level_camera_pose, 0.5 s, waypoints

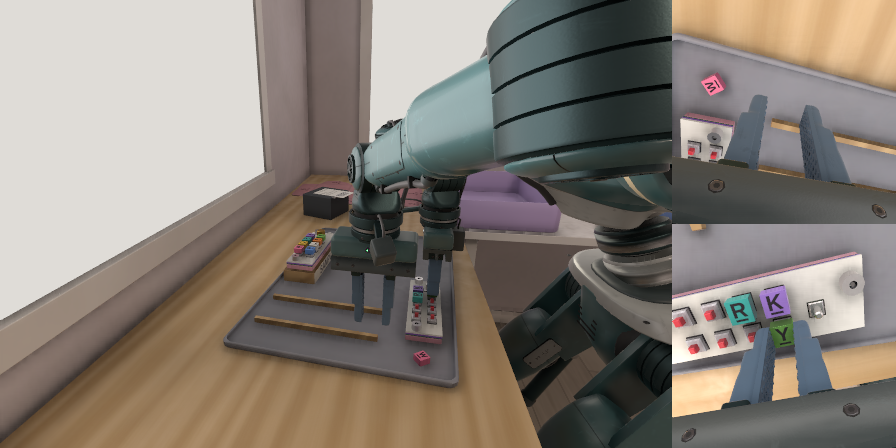R 178 338 617, 0 100 -1, 23 1 97, 17. L 51 297 461, 0 100 0, -97 0 23, 28. Base. Camera 390, 0 33 94, 100 0 0
R545584404500600499523501597017 L513574365500600500403500523028 B500500500

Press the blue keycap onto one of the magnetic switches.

R544583405500600500522500598032 L509572364 B499500500
